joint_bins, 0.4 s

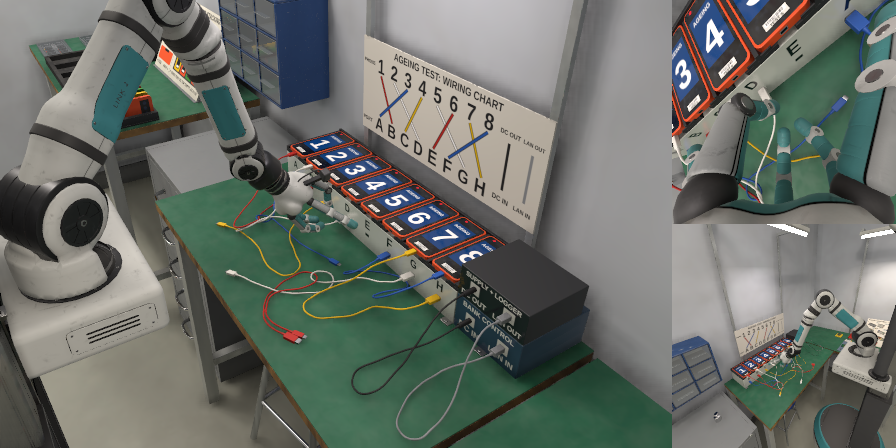R joints -29 41 119 -127 26 -25, 607 204 88, 66 -4 -75, -75 4 -66, 27, tips 0 -22 147, 112 -37 129, 13 17 147, -13 18 147, -112 -37 129. Torso joints 737. Base. Camera 29 -805 861, 43 70 -57, 85 -53 -1

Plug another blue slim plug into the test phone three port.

140 142 130 91 134 159 44 128 128 128 128 128 128 128 128 128 128 128 128 128 128 128 128 128 128 128
